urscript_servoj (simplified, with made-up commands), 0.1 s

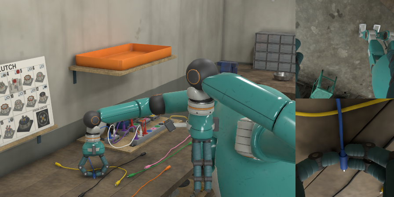R joints 71 56 -52 75 83 -83 -161, 562 -275 0, -3 16 -99, -98 -18 0, 8, tips 0 -16 130, 12 8 129, -12 11 130. L joints 114 126 -59 134 -50 107 -48, 232 371 325, 0 0 -100, 0 -100 0, 126, tips 0 75 145, 12 -74 147, -12 -74 147. Torso joints 444. Base. Camera 362 1281 752, -1 -96 -26, -100 1 0
right: servoj([1.2386, 0.9850, -0.9007, 1.3024, 1.4552, -1.4570, -2.8080])
right: rq_move(238)
right: set_thumb([0.000, -0.016, 0.130])
right: set_index([0.012, 0.008, 0.129])
right: set_middle([-0.012, 0.011, 0.130])
left: servoj([1.9811, 2.1951, -1.0303, 2.3381, -0.8705, 1.8687, -0.8435])
left: rq_move(0)
left: set_thumb([0.000, 0.075, 0.145])
left: set_index([0.012, -0.074, 0.147])
left: set_middle([-0.012, -0.074, 0.147])
set_torso([0.444])
set_base([0.000, 0.000, 0.0000])

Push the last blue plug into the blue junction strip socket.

right: servoj([1.2373, 0.9828, -0.9010, 1.2974, 1.4552, -1.4534, -2.8121])
right: rq_move(240)
right: set_index([0.012, 0.005, 0.130])
right: set_middle([-0.012, 0.010, 0.130])
left: servoj([1.9811, 2.1930, -1.0295, 2.3368, -0.8707, 1.8693, -0.8423])
